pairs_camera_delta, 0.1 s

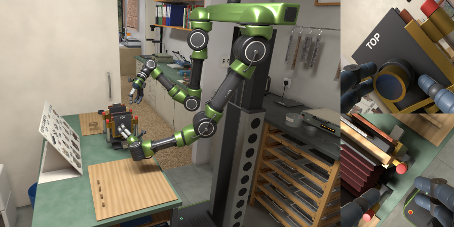R -220 -73 1464, -28 92 27, 43 -14 89, 42, tips 0 -30 145, 12 29 146, -12 29 147. L -255 90 1344, -57 -56 61, 40 45 80, 51, tips 0 35 146, 12 -33 146, -12 -33 147. Base. Camera 1605, 4 -93 -38

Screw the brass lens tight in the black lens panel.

R: position x=+0 y=+0 z=+0 grip=-1 thumb thumb_x=+0 thumb_y=+1 thumb_z=+0 index index_x=+0 index_y=-1 index_z=+0 middle middle_x=+0 middle_y=+0 middle_z=+0 | L: position x=+1 y=-2 z=+0 rotation rx=+13.5 ry=+13.6 rz=-27.8 thumb thumb_x=+0 thumb_y=+0 thumb_z=+0 index index_x=+0 index_y=+0 index_z=+0 middle middle_x=+0 middle_y=-1 middle_z=+0 | base forward=+0 left=+0 turn_left=+0.0
